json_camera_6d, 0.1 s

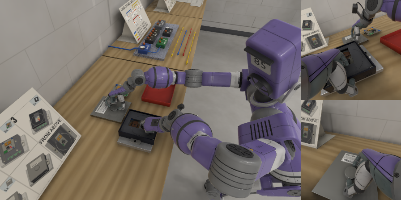R -196 51 992, -16 95 29, -96 -21 18, 28, tips 16 18 107, 16 76 108, 6 45 64, -10 42 57. L 16 140 876, 4 50 87, 96 21 -17, 25, tips 16 -20 106, 16 -75 107, 6 -44 72, -10 -40 63. Base. Camera 1603, 4 -72 -69
{"right": {"position": [-0.196, 0.051, 0.992], "rotation": [-0.233, 0.247, -0.941, -0.960, -0.214, 0.181], "gripper": 0.028, "thumb": [0.016, 0.018, 0.107], "index": [0.016, 0.076, 0.108], "middle": [0.006, 0.045, 0.064], "ring": [-0.010, 0.042, 0.057]}, "left": {"position": [0.016, 0.140, 0.876], "rotation": [0.270, -0.840, 0.470, 0.962, 0.215, -0.170], "gripper": 0.025, "thumb": [0.016, -0.020, 0.106], "index": [0.016, -0.075, 0.107], "middle": [0.006, -0.044, 0.072], "ring": [-0.010, -0.040, 0.063]}, "base": [0.000, 0.000, 0.000]}

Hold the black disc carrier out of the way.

{"right": {"position": [-0.196, 0.051, 0.993], "rotation": [-0.233, 0.247, -0.941, -0.960, -0.213, 0.182], "gripper": 0.036, "thumb": [0.015, 0.013, 0.108], "index": [0.016, 0.081, 0.108], "middle": [0.006, 0.045, 0.070], "ring": [-0.010, 0.040, 0.063]}, "left": {"position": [0.016, 0.140, 0.877], "rotation": [0.269, -0.841, 0.470, 0.962, 0.212, -0.172], "gripper": 0.010, "thumb": [0.017, -0.030, 0.104], "index": [0.018, -0.064, 0.103], "middle": [0.006, -0.044, 0.069], "ring": [-0.010, -0.040, 0.061]}, "base": [0.000, 0.000, 0.000]}
